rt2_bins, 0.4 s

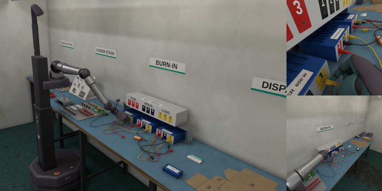R 455 -608 37, 67 8 -74, 11 -99 0, 0, tips 12 37 124, 16 58 126, 7 45 63, -10 44 56, -22 42 51. Base. Camera -794 -2111 887, 66 69 -29, 74 -68 5

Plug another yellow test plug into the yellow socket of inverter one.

0 132 129 129 127 127 122 255 128 128 128 128 128 128 128 128 128 128 128 128 128 128 128 128 128 128
